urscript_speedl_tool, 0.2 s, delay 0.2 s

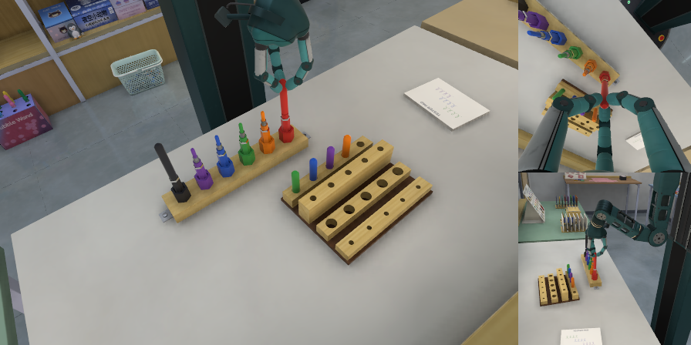R 0 375 523, 0 100 -1, 72 0 70, 9, tips 0 -13 151, 11 6 151, -11 6 151. Camera 546, -9 77 64, 99 11 0

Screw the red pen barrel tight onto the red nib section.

speedl(in_tool([-0.002, 0.000, -0.001, 0.00, -0.02, -0.03]), a=5)
rq_move(235)
set_thumb([0.000, -0.016, 0.004])
set_index([0.013, 0.005, 0.005])
set_middle([-0.013, 0.011, 0.005])
